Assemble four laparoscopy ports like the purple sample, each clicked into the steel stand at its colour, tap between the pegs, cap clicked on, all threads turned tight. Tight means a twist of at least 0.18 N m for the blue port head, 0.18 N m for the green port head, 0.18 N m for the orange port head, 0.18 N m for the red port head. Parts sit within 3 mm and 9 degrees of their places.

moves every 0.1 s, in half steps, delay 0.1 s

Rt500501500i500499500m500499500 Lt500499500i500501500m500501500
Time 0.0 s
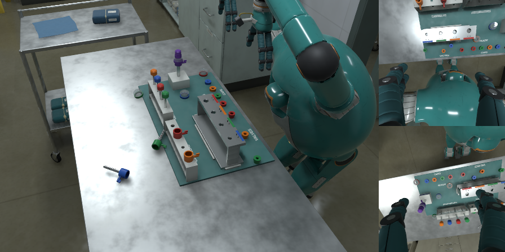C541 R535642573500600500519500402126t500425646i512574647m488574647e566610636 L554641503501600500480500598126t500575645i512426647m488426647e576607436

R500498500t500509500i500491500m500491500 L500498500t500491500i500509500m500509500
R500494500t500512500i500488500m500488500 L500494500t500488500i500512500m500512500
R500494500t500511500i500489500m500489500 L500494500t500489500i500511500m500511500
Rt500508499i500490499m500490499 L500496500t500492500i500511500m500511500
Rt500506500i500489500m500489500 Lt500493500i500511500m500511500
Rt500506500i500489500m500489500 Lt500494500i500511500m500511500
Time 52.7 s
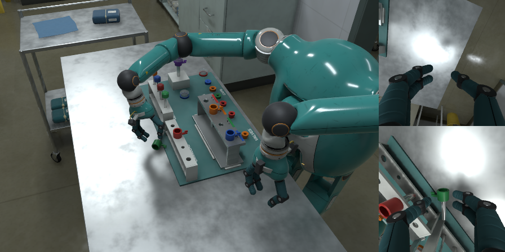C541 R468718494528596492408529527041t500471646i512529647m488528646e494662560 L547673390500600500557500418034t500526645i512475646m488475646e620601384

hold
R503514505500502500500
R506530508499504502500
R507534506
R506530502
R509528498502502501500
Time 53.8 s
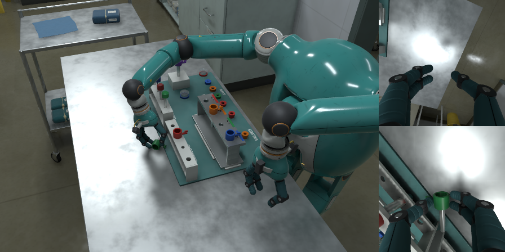C541 R470728495527596491408528528029t500476646i512523647m488521647e495667562 L547673390500600500557500418034t500526645i512475646m488475646e620601384

Rt500501500i500499500m500499500
Rt500507498i500497499m500494498
R500500500t500514496i500493498m500489497
Rt500516494i500489496m500488496
Rm500488496
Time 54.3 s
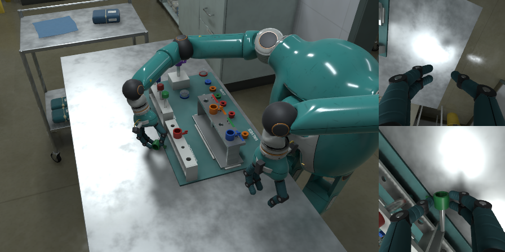C541 R470728494527596491408528528026t500478645i512521646m488520646e495666562 L547673390500600500557500418034t500526645i512475646m488475646e620601384

Rt500515495i500489496m500487496
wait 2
R491496487 Lt500502500i500498500m500498500
R482492475
R477486469
R479478472 Li500499500
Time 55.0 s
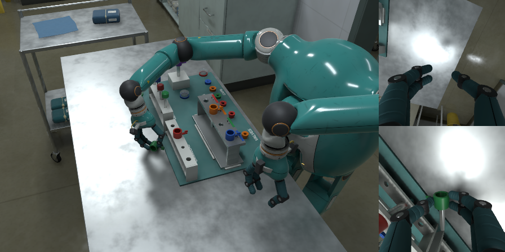C541 R467727490527596491408529528025t500478645i512520646m488520646e494667556 L547673390500600500557500418038t500528645i512473646m488473646e620601384

R489456480
R501432488498498501500
R521410485491496502500
R542402474485492500500
R557408463479488501500
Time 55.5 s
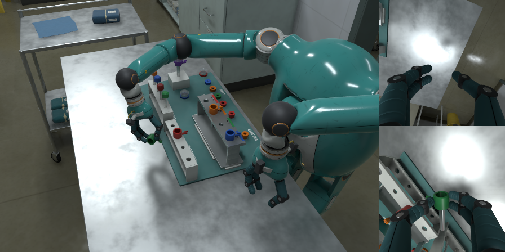C541 R470708484527595487407529523025t500478645i512520646m488520646e493659556 L547673390500600500557500418038t500528645i512473646m488473646e620601384

R563424459475486502500e503476521
R552446466479488501500
R540464475485490500500
R537474477485492500500
R545474471482492504500
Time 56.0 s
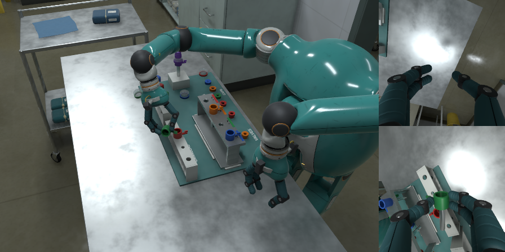C541 R483694475527592473405530508025t500478645i512520646m488520646e494656560 L547673390500600500557500418038t500528645i512473646m488473646e620601384

R565466459475488508500
R582458447468484510500
R592454442466482510500
R594454440464482509500 L498498506502500501500
R593454440464484511500 L492490531515504506500
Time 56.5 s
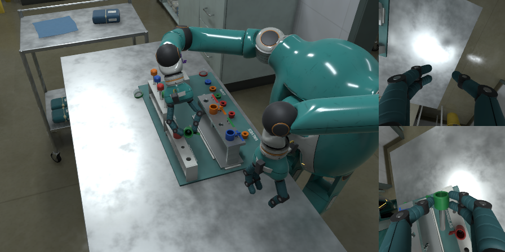C541 R505683461524584452403521487025t500478645i512520646m488520646e494657560 L547673390500600500557500418038t500528645i512473646m488473646e620601384

R593456440464484511500 L485480564529510514500
R595454438464482511500e494504469 L482472592540514519500
R592456442464482509500 L477468610548516523500
R580460449469484508500 L476466616552516524500
R563470459475488508500 L476468614552516524500
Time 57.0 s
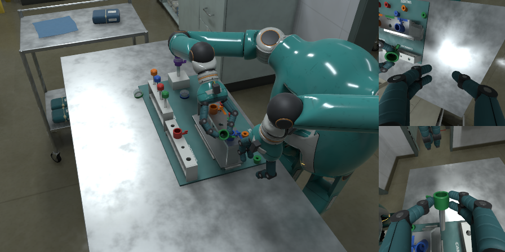C541 R529671445525568431405504469025t500478645i512520646m488520646e493658552 L541665415485592537544539419038t500528645i512473646m488473646e623605381

R535482476486492505500 L478472598546514522500
L482478576537510518500
L490486545522506510500
hold
L499500502
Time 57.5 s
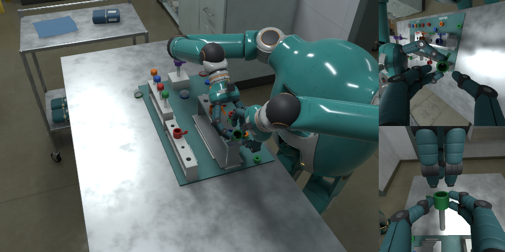C541 R533668442527564428406500465025t500478645i512520646m488520646e492659548 L537660433478577560532564430038t500528645i512473646m488473646e622610378

hold
hold
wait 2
L499518510498500499500
L497536520496500501500e488494507
L493540525496502501500e484498506
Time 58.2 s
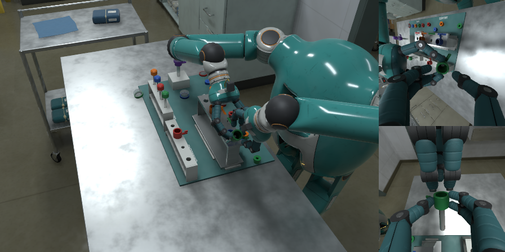C541 R533668442527564428406500465025t500478645i512520646m488520646e492659549 L537664434478578559532563429038t500528645i512473646m488473646e620610378

L491530525497504503500t500497500i500504500m500503500e482500506
L496522515500500500500t500489500i500512500m500511500e487506501
L499506504501496498500t500489500m500511500e498502499
Lt500495500i500504500m500504500e502498501
Lt500492497i500505498m500506498
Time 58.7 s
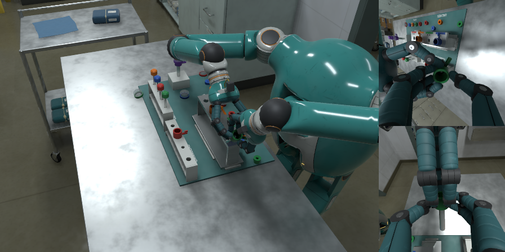C541 R533668442526564428406500465025t500478645i512520646m488520646e493659549 L536668438478578558532562429025t500522646i512480647m488479647e618610379

Lt500483492i500512495m500513495
Lt500477488i500518492m500519492
Lt500480491i500515494m500517493
Li500515495m500518494
Lt500481493
hold
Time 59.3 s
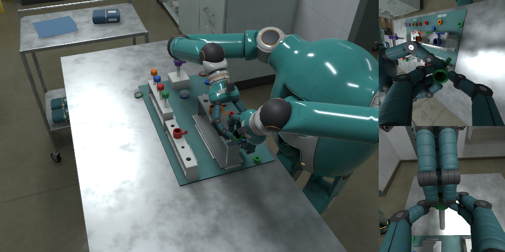C541 R533668442526564428406500465025t500478645i512520646m488520646e493659549 L536668438478578558532562429022t500520644i512481646m488479646e618610379

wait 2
Rt500512496i500493498m500491497
Rt500504499i500497499m500497499
R499500502t500499500i500501500m500501500
Rt500498500i500502500m500502500
Rt500497500i500503500m500503500
Rt500496500i500504500m500504500
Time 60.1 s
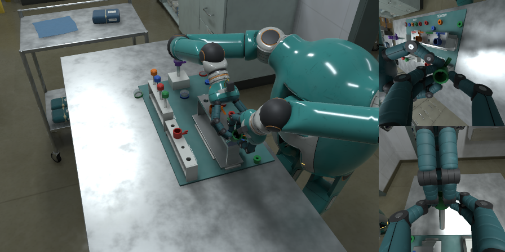C541 R533668442527564428406500465031t500475646i512523646m488522647e493659549 L536668438478578558532562429022t500520645i512482646m488479647e618610379

Rt500488500i500512500m500513500
hold
hold
Ri500504500
Rt500499500
